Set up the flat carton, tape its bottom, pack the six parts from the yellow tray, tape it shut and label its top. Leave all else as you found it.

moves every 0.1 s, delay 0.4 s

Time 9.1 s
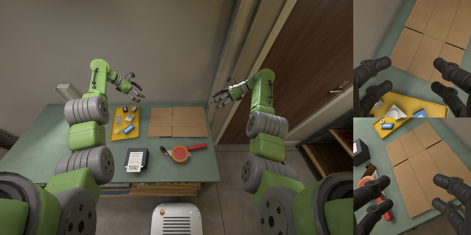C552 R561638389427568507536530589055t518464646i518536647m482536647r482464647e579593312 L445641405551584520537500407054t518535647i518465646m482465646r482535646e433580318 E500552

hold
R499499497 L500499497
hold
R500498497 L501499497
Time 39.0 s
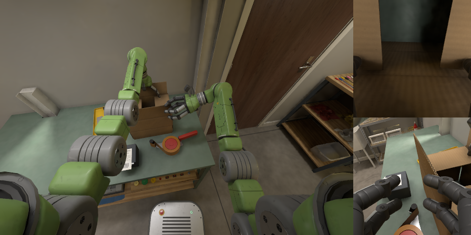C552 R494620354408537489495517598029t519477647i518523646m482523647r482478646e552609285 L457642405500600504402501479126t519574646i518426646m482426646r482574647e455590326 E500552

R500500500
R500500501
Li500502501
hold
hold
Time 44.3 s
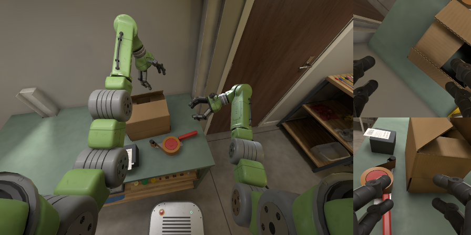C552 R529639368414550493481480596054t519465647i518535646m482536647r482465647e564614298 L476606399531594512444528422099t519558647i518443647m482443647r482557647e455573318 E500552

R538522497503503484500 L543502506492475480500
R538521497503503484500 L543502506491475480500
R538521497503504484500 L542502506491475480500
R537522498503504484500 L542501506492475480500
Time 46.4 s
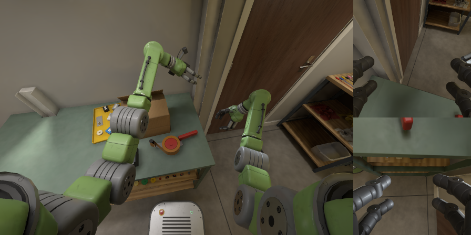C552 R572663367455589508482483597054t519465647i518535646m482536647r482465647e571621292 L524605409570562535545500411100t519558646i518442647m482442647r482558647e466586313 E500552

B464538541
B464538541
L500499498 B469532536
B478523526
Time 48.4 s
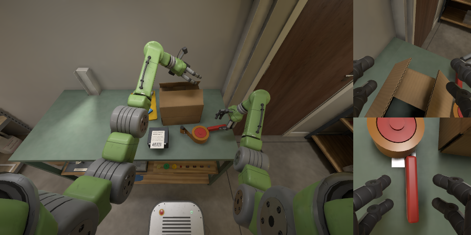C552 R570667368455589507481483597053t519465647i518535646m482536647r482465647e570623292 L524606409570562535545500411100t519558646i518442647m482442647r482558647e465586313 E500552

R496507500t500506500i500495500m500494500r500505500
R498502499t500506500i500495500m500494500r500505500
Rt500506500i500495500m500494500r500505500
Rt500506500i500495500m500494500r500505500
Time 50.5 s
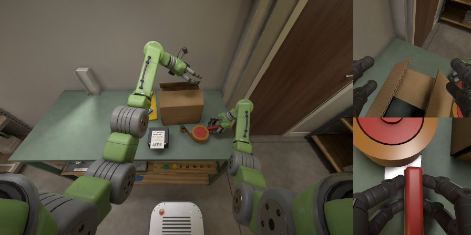C552 R563682369455589507480483596016t519486646i518518646m482515646r482483646e567628291 L524605409570562535545500411100t519558646i518442647m482442647r482558647e466586313 E500552

R513433501518490500500e509486498
R517434502522487500500e512489498
R518435502524486500500e513488500
R519436503524486499500e516486501
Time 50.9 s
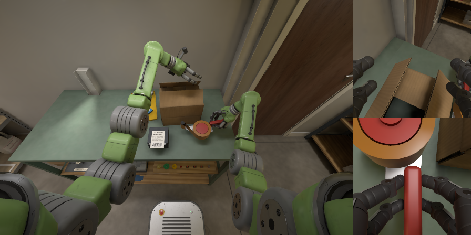C552 R563663369456589510477478595016t519485647i518517646m482514645r482483646e567623290 L524605409570562535545500411100t519558646i518442647m482442647r482558647e466586312 E500552

R520439505524487497500e517486505
R523443513524488493500
R526448520524490489500
R529452526524492485500
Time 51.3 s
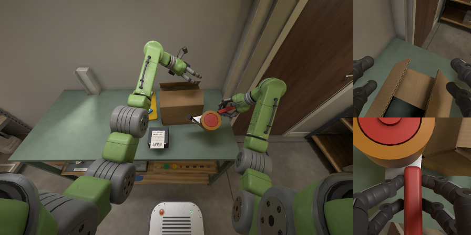C552 R570636371455584530462451578016t519485647i518517646m482515645r482483646e571618289 L524605409570562535545500411100t519558646i518442647m482442647r482558647e466586313 E500552

R531456530524493482500
R532457532525494481500t500526486r500533482
R532457531525494481500
R532457531525494481500
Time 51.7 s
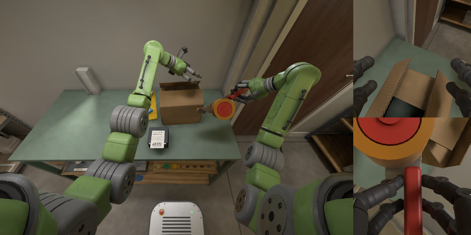C552 R581611378456574551443434548016t519485647i518517646m482515646r482483646e579612293 L524605409570562535545500411100t519558646i518442647m482442647r482558647e466586313 E500552

R533456531525495480500
R533457532525495480500
R530460530524495482500
R519475518515497489500
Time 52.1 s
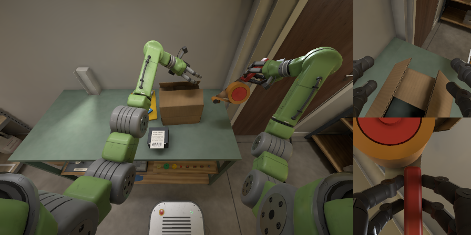C552 R595593392469562572421441517016t519485647i518517646m482515646r482483646e586607300 L524605409570562535545500411100t519558646i518442647m482442647r482558647e466586312 E500552

R506490505506500496500
hold
hold
hold
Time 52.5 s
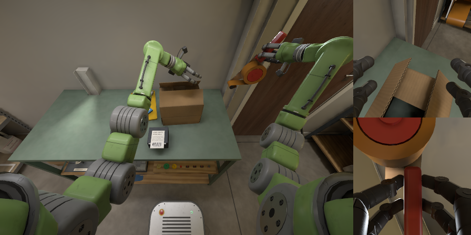C552 R610575407476541588407464491016t519485646i518517646m482515646r482483646e593601304 L523605409570562535545500411100t519558646i518442647m482442647r482558647e465586312 E500552

hold
R498499498
hold
R497498498
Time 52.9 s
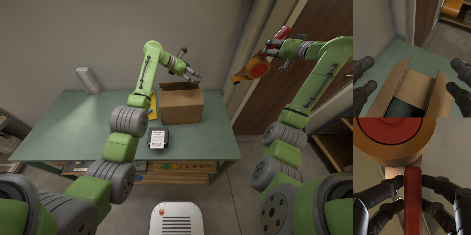C552 R611572409477538590406468489016t519485646i518517646m482515646r482483646e593600304 L523605409570562535545500411100t519558646i518442647m482442647r482558647e465586312 E500552

hold
hold
hold
B498504505
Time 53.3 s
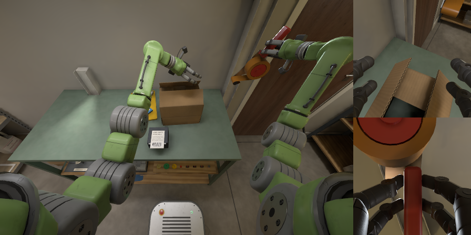C552 R611573409477538590406468489016t519485646i518517646m482515646r482483646e593601304 L523605409570562535545500411100t519558646i518442647m482442647r482558647e465586312 E500552

Rm500468483 B493515517
B488526530
B486530534
R487491495 B489523526
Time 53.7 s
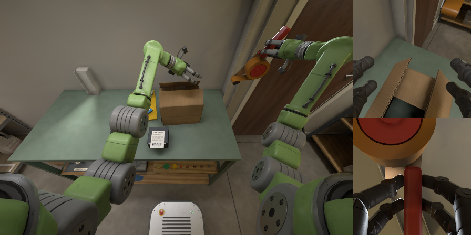C552 R611573409477538590406468489016t519485646i518517646m482515646r482483646e593601304 L523605409570562535545500411100t519558646i518442647m482442647r482558647e465586312 E500552

hold
hold
hold
hold
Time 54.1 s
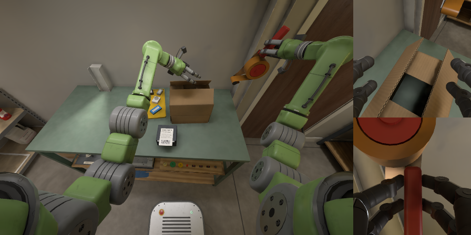C553 R609573408477538590406468489016t519485646i518517646m482515646r482483646e590601304 L522605408570562535545500411100t519558646i518442647m482442647r482558647e462586311 E500552

hold
hold
hold
hold
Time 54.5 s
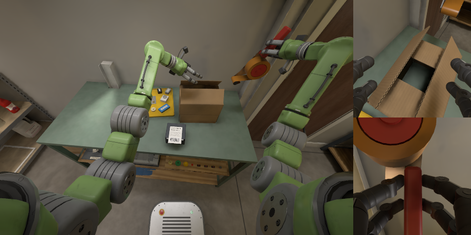C552 R613572409477538590406468490016t519485646i518517646m482515646r482483646e595601305 L525605409571562535545500410100t519558646i518442647m482442647r482558647e468586314 E500552

hold
hold
R504501500 L502501499
L497503498
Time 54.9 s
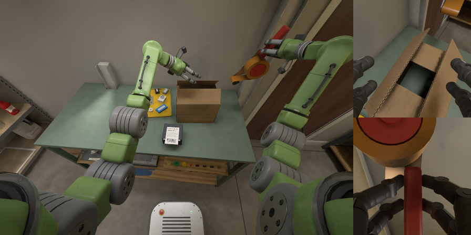C552 R610572408477537590406468489016t519485646i518517646m482515646r482483646e592601304 L522605408570562535545500411100t519558646i518442647m482442647r482558647e464586312 E500552

R496496497 L495513497500501500500
L495521497
L496516497
L498505498
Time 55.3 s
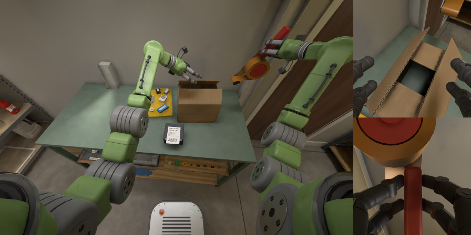C552 R611573409477538590406468490016t519485646i518517646m482515646r482483646e593601304 L523605409570562535545500411100t519558646i518442647m482442647r482558647e465586312 E500552

Rt500527485
hold
hold
hold
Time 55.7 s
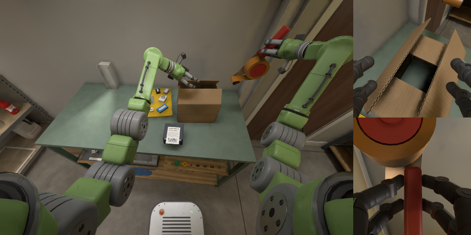C552 R610572408477538590406468489016t519485646i518517646m482515646r482483646e593601305 L522612408571562534544500410100t519558646i518442647m482442647r482558647e465589312 E500552

hold
L495498497
hold
L498498498
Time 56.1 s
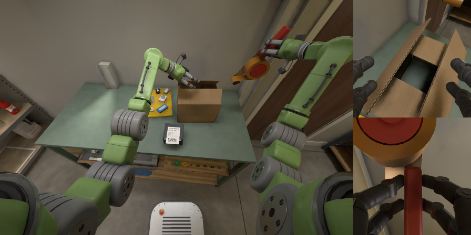C552 R611573408477538590406468489016t519486646i518517646m482515646r482483646e593601304 L523612408570562534544500410100t519558646i518442647m482442647r482558647e465589312 E500552

hold
hold
R501518497500500504500 L498517501500502500500
R502539496500500508500 L496534504501504500500
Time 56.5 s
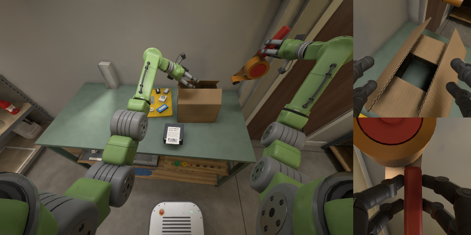C552 R611572408477538590406468489015t519486646i518517646m482515646r482483646e593601304 L522612408570562534544500410100t519558646i518442647m482442647r482558647e465590312 E500552

R504550496500500510500 L497539502500501500500
R505547496500500510500 L498534499500496499500
R505547495500500510500 L499531496500493500500
R504547495500500509500 L499529495500493500500
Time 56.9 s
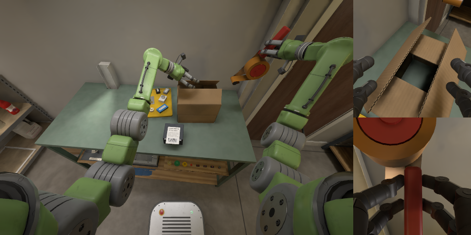C552 R611575408476537590407466489015t519486646i518517646m482515646r482483646e593603304 L522614409571562533543500410100t519558646i518442647m482442647r482558647e464590312 E500552

R504547496500500509500 L499525496500496500500
R504545497500500509500 L498522498
R502529499500500506500 L498518499m500500501
Lm500499501
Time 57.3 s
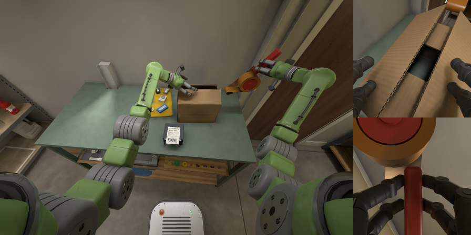C552 R613597407471533590413453489015t519485646i518517646m482515646r482483646e591614297 L521629410570562536546500411100t519558646i518442647m482441646r482559646e464597311 E500552

hold
hold
Lm500497500
hold
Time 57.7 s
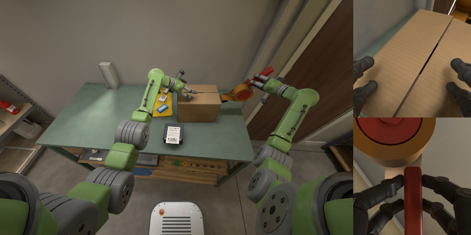C552 R615615407467530590419443489015t519485646i518517646m482515646r482483646e590621294 L521634411569561540549501413100t519558646i518442647m482443646r482558646e464601310 E500552

R499499501 Lm500497500
R499498502 Lm500497500
hold
Lm500496500r500501501
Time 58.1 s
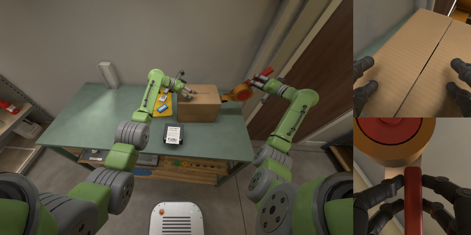C552 R615615407467530590419443489015t519485646i518517646m482515646r482483646e590621293 L521634411569561540550501413100t519558646i518442647m482443647r482557646e464601310 E500552

hold
Lr500502500
R494499499500500502500 Lr500502500
R484499499500500504500 Lm500495500
R479499499500500507500
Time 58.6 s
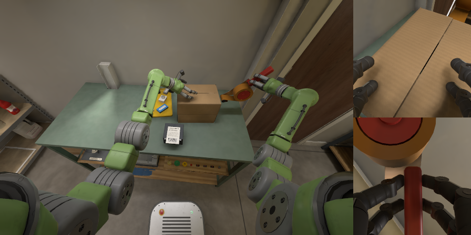C552 R615615407467530590419443489015t519485646i518517646m482515646r482483646e590621294 L521634411569561540549501413100t519558646i518442647m482443647r482557647e464601310 E500552

R486499499500500510500
R494495500500500511500m501468483r500532483 Lm500495499r500503499
R496487500500500509500m500466482r500530484
R494480500t500528485r500528485 Lm500495499r500504499
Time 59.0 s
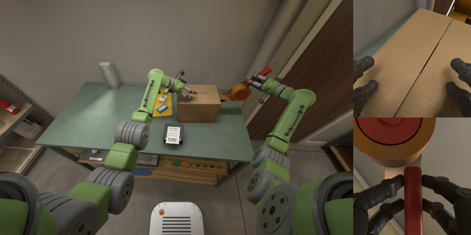C552 R611615407466528590421440489016t519485646i518517646m482515646r482483646e588622293 L521634411569561539549501413100t519558646i518442647m482443647r482557647e464601310 E500552

R491477500501500502500 Lm500495499
R490476500500500497500m500463480r500526486
R490473500500500490500 Lr500505500
R485467500500500484500
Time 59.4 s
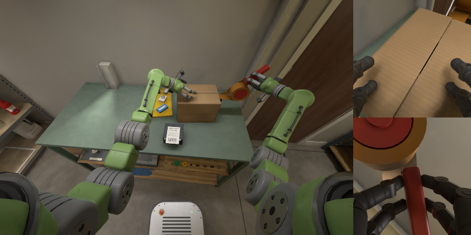C552 R609612407464525590427432490016t518485646i518517646m482518648r482487645e587623293 L521634411569561539549501413100t519558646i518442647m482442647r482557646e464601310 E500552

R476461500500500481500m500462478r500527486
R467462500500500480500m500464480r500529485
R457471500500500481500
R456484500500500481500
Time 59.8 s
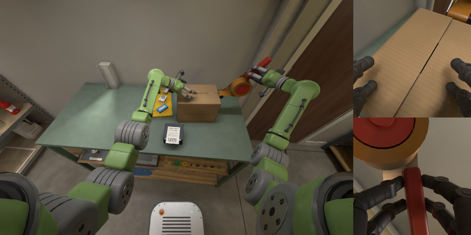C552 R606602407467529590419442490016t518485646i518517646m482517647r482485646e587620295 L521634411569561539549501413100t519558646i518442647m482442646r482557646e464601310 E500552

R464497500500500480500 Lr500505500
R474503500500499481500 Lm500494500
R481502500500499485500
R482499500499500490500
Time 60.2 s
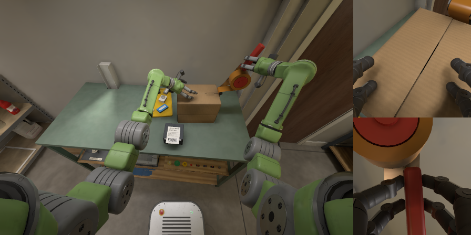C552 R591589407478538590406468490016t518486646i518517646m482516647r482485646e581617300 L521634410569561539549501413100t519558646i518442647m482442646r482558647e464601310 E500552

R477499500 Lm500498499
R468499500500500498500 Lm500499499r500502499
R459498500500500495500
R454498501500500492500 Lm500501500
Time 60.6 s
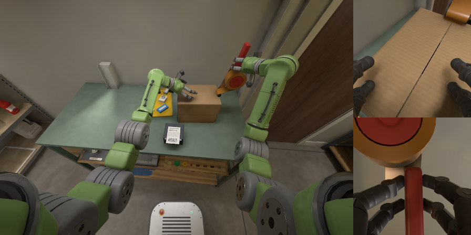C552 R582589407487542590401492490015t518486646i518517646m482516646r482484646e573618301 L522634410569561539549500413100t519558646i518442647m482439647r482560647e465601310 E500552

R452498501500500491500 Lr500501500
R452498500499500491500 Lm500502501
R452499500499499491500
R452500500500499491500 L499503496500500501500m500503501r500500501
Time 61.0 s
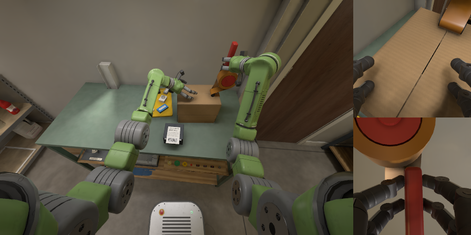C552 R567588408490543590401499490016t518486646i518517646m482516646r482484646e564619302 L521634410569561539549500413100t519558646i518442647m482439646r482560646e465601310 E500552

R452501501500500491500e469501504 L498491493501499499500r500499501e500501498
R453501500499500491500t500526486i500467482m500466481r500531484e482501503 L496482484503498495500m500504501e495517482
R454502499499500491500e485498500 L494480467507497490500m500502500r500498500e490539462
R455503498499500491500e485497497 L495487452509497486500e488547447
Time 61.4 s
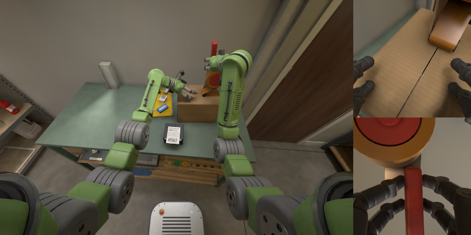C552 R547587408496544589401512490016t518486646i518517646m482516646r482484646e552619303 L522634410569561539549500413100t519558646i518442647m482439646r482560646e465601310 E500552

R454504498500500491500e471497501 L503494445510499482500e493525468
R453505499500500492500 L514499448511502481500m500499500
R453506501499500492500 L528504464511502482500
R454507502499500492500 L538507482509502485500
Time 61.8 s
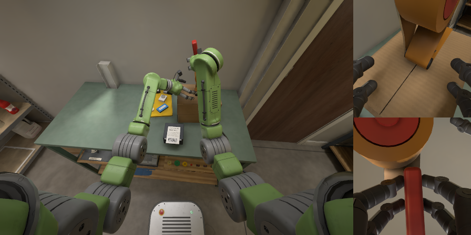C552 R527587408502545589404525489016t518485646i518517646m482516646r482484646e539617302 L520628400573552545552501415100t519558646i518442647m482443647r482559647e463608300 E500552

R455507502500500492500t501527486m499466482r499530485 L542510496506503489500
R456508502500500492500 L537513501504503493500
R455508500500500492500 L524515501502502496500
R456507499500499491500 L510516498
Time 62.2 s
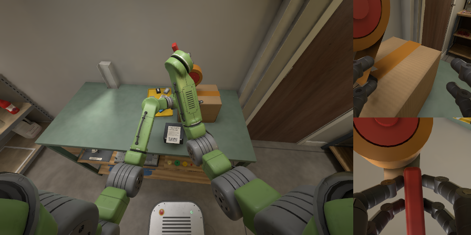C552 R507588409508544589408538490016t518485646i518517646m482516646r482484646e527615304 L529627384583525550551500414100t519558646i518442647m482442647r482558647e460622279 E500552

R456506499500499486500i499467482m499464480r499528486 L503516497
R458507499500500482500 L501514498
R459511499500500483500t500526486i499466482m499464480r499530485 L500513498
R465513500500500487500i499466482m499466481r499532483 Lm500501500
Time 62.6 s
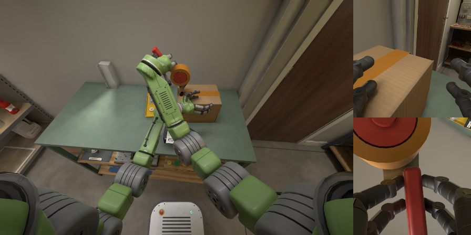C552 R488591408515543589415551490016t518485646i518517646m482517647r482485646e515611301 L541633383586515548549500413100t519558646i518442647m482442647r482558647e464626279 E500552

R481509501500499493500
hold
R503498500 L501512498
R503498499500500499500
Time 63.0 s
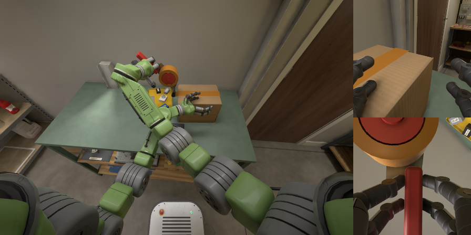C552 R470596409525538589430570490015t519486646i518518646m482515646r482484647e504603301 L542634384587513548548503413100t519558646i518442647m482442647r482558647e465627280 E500552

hold
hold
hold
hold
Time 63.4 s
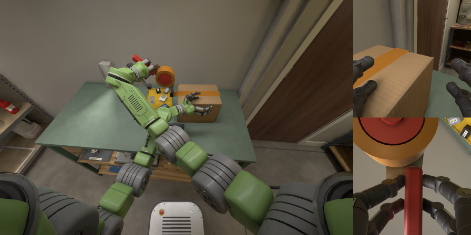C552 R467598409526537589432573489015t519487646i518518646m482515646r482484647e501600301 L542634384586513549549504413100t519558646i518442647m482442646r482558647e465627280 E500552

R503499500
R504499500500500498500
hold
R502499499
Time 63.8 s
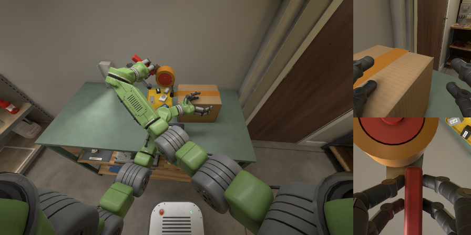C552 R467598409526537589432573489015t519487646i518518646m482515646r482484647e501600301 L542634384587513549549504413100t519558646i518442647m482442646r482558647e465627280 E500552

hold
hold
R498510498500500491500
R495519497500501483500
R496518498500501485500
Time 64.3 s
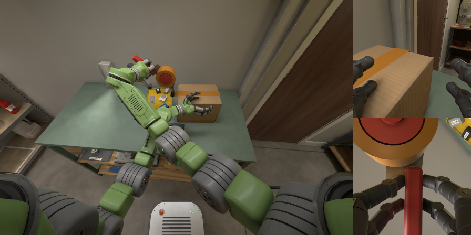C552 R467598409526537589433574489015t519487646i518518646m482515646r482484647e501600301 L542634384586513549549504413100t519558646i518442647m482442646r482558647e465627280 E500552

R500510499500500491500
R507507500500500494500
R512504501500500495500
R515504502500500495500
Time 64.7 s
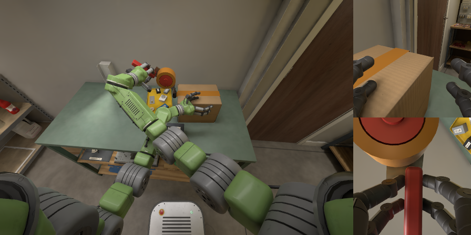C552 R466603409532533589444582490015t519487646i518518646m482515646r482484647e499600300 L542634384586513549549504413100t519558646i518442647m482442646r482558647e465627280 E500552

R515505503500500495500t499524486m500469483
R513507502500500498500m500471485r500535482
R513509500500500501500
R516502500500500503500t499525486i500467485m500473487r500537481
